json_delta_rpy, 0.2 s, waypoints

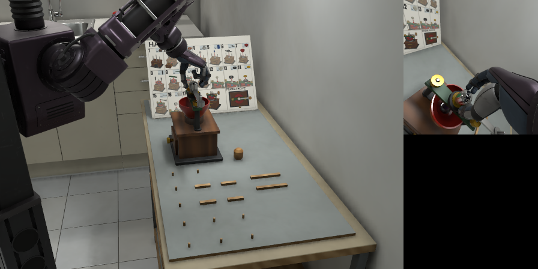R 474 -84 239, -1 -1 -100, 88 -48 0, 34, tips 12 16 105, 20 63 105, 5 63 105, -8 34 56, -18 33 50. Base. Camera -318 -889 656, 63 62 -46, 70 -72 0

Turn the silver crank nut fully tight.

{"arm": {"position": {"x": 4.4, "y": 4.2, "z": 0.1}, "rotation": {"roll": 0.1, "pitch": 0.1, "yaw": 24.7}, "grip": 0.43, "thumb": {"thumb_x": -0.1, "thumb_y": 0.6, "thumb_z": -0.2}, "index": {"index_x": 0.2, "index_y": -0.3, "index_z": 0.2}, "middle": {"middle_x": 0.0, "middle_y": 0.1, "middle_z": 0.0}, "ring": {"ring_x": -0.1, "ring_y": 0.0, "ring_z": -0.7}, "little": {"little_x": 0.5, "little_y": 0.0, "little_z": -0.9}}, "base": {"forward": 0.0, "left": 0.1, "turn_left": 0.0}}
